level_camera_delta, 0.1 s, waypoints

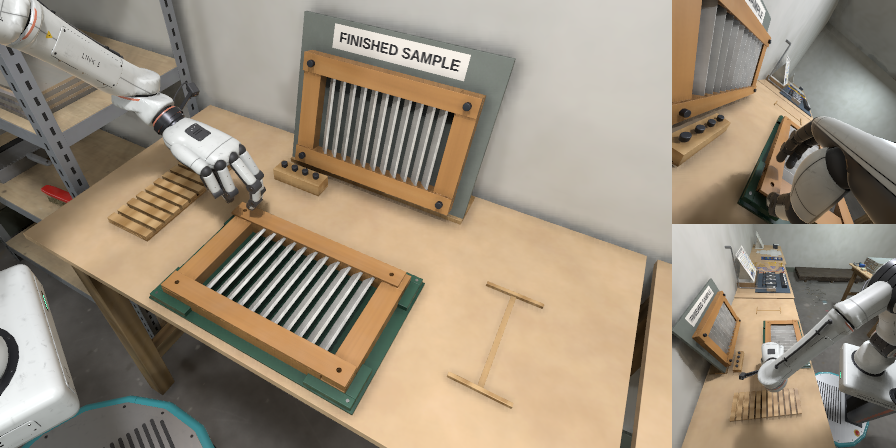R -206 659 730, 24 96 -14, 83 -28 -48, 52, tips 21 30 176, 34 103 178, 9 103 178, -14 57 94, -30 56 85. Base. Camera 736, 0 71 70, 100 0 0

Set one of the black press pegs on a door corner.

R501512499500500500499t500501500i500500500m500500500r500500500l500500500 B500500500
